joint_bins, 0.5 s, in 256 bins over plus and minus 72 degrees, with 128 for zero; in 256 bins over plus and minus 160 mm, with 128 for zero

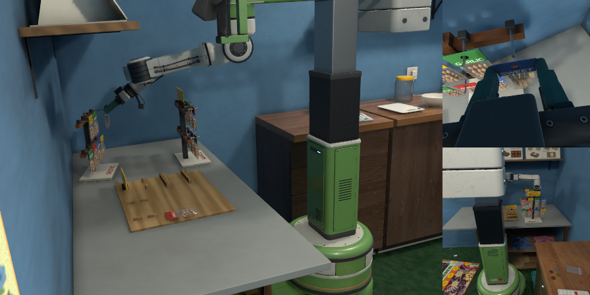R joints 15 79 91 84 -24 -84 -88, 798 -498 1076, 79 -21 -57, -27 -96 -1, 52. Torso joints 548. Base. Camera 899 1550 1459, -29 -91 -29, -95 31 -6

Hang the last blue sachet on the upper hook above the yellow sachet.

129 126 126 118 129 136 132 136 128 128 128 128
